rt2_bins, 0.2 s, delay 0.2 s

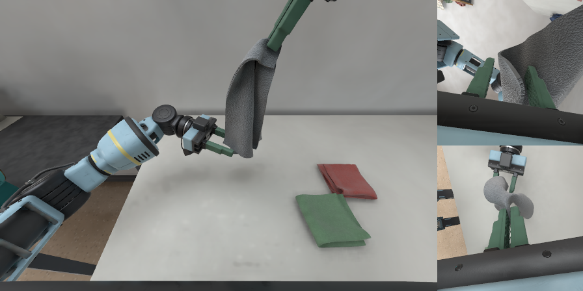R 514 -100 1258, 0 43 -90, 100 2 0, 4. L 476 -37 1029, -40 -91 -10, 92 -40 1, 45. Base. Head 0 46. Camera 192 0 1319, 70 0 -72, 0 -100 0

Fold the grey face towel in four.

0 128 128 128 128 128 128 247 128 128 128 128 128 129 243 128 128 128 128 128
